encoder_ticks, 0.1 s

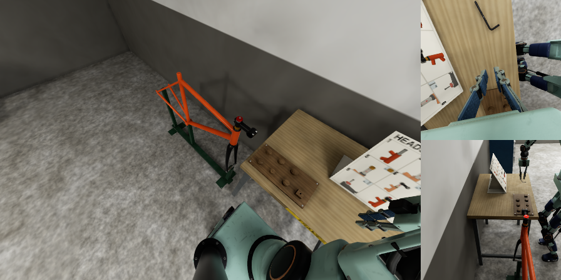R joints -1 24 -31 123 21 38 43, 380 -173 117, 0 1 -100, -100 -3 0, 21. Torso joints 392. Base. Camera -33 186 684, 36 39 -85, 73 -68 0
2040,2320,1692,3453,2282,2480,2541,21,392,0,0,2048

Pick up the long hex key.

2150,2371,1714,3394,2292,2490,2405,21,392,0,0,2048
